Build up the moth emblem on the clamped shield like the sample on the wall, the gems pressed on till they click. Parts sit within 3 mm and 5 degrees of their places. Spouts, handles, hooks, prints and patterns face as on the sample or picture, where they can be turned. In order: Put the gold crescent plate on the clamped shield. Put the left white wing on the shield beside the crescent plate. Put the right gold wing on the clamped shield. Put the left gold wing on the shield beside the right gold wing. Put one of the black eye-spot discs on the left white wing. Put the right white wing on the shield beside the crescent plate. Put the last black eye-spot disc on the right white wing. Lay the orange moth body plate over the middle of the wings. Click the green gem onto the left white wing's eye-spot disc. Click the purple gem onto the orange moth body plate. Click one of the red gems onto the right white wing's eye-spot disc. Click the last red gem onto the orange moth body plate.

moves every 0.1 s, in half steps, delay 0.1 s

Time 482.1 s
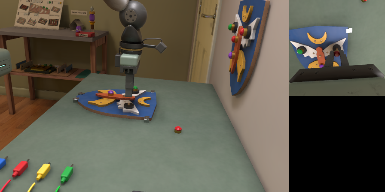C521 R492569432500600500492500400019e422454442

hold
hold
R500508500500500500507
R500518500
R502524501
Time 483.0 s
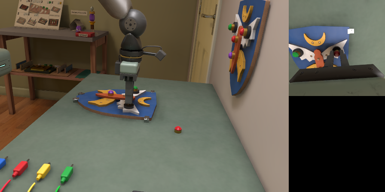C521 R492575432500600500492500400019e424457442

R500508500
R500504500
hold
hold
R500510500500500500490
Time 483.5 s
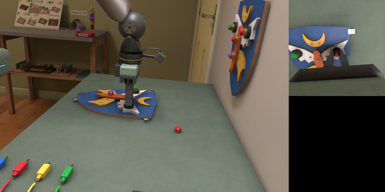C521 R492576432500600500492500400019e425457442

R500518500
R500524500
R500530500
R500532500
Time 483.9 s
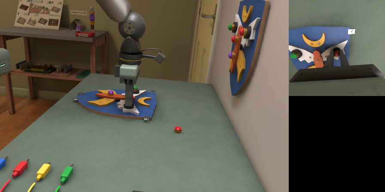C521 R492577432501600500492500400018e425458441

hold
R500520500
R500508500
R500502500
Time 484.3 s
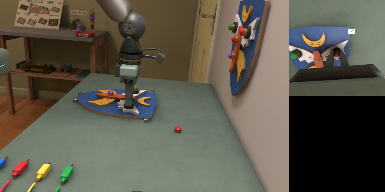C521 R492577432500600500492500400018e425458441

R500496500
R500494500
hold
hold
R500494500500500500510
